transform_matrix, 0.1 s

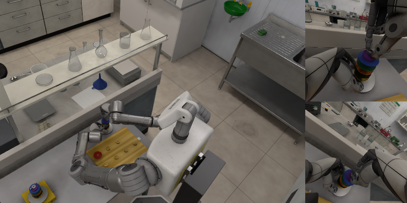R 642 -135 120, 0 1 -100, 99 -15 0, 9, tips 15 30 135, 20 62 135, 7 48 68, -11 47 60. L 642 -114 18, -6 -68 -73, -100 3 6, 40, tips 12 -10 134, 19 -85 136, 7 -47 78, -11 -44 69. Camera -155 612 1523, 35 -58 -74, -77 -63 13
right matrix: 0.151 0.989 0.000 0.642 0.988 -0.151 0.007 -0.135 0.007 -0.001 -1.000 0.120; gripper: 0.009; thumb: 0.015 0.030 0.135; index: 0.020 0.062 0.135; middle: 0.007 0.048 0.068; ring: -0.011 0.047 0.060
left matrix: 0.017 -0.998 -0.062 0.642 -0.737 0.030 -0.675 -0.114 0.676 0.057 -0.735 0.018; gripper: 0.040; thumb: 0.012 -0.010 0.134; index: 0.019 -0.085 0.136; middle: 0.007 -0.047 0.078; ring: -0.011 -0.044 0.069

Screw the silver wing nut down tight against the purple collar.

right matrix: 0.345 0.939 0.003 0.644 0.939 -0.345 -0.001 -0.132 0.000 0.003 -1.000 0.119; gripper: 0.000; thumb: 0.018 0.055 0.128; index: 0.020 0.048 0.129; middle: 0.007 0.048 0.067
left matrix: 0.017 -0.999 -0.047 0.643 -0.744 0.019 -0.668 -0.112 0.668 0.046 -0.742 0.004; gripper: 0.043; index: 0.016 -0.092 0.136
